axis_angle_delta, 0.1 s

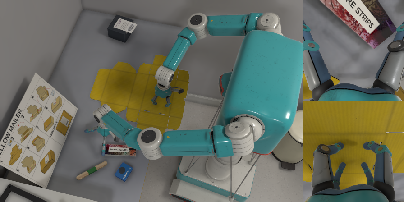R 409 -6 829, 1 0 -100, 59 81 0, 65, tips 0 -39 123, 39 0 123, 0 39 123, -40 0 123. L 585 271 814, 1 0 -100, -24 97 0, 126, tips 0 105 99, 104 0 100, 0 -104 100, -103 0 101. Base. Camera 168 848 2283, 17 -49 -86, -93 -36 2

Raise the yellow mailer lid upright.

right position: 0.1 0.1 -1.1; rotation: 0.99 -0.05 0.10 0.1; gripper: 6.6; thumb: 0.0 0.0 0.0; index: 0.0 0.0 0.0; middle: 0.0 0.0 0.0; ring: 0.0 0.0 0.0
left position: 0.0 0.0 0.0; thumb: 0.0 0.1 0.0; index: 0.1 0.0 -0.1; middle: 0.0 -0.1 -0.1; ring: -0.1 0.0 -0.2
base: 0.0 0.0 0.0
